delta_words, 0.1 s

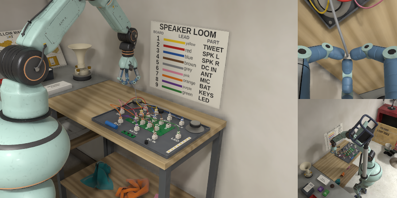R -96 503 1377, 0 100 3, -96 -1 29, 9, tips 0 -14 131, 11 7 131, -10 5 131. Base. Camera 603, 1 39 92, 100 -2 0

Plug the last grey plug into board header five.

R right 11 up 25 near 24 tipnear 2 cw 18 close 9t500505497i494494495m506496495 B500500500
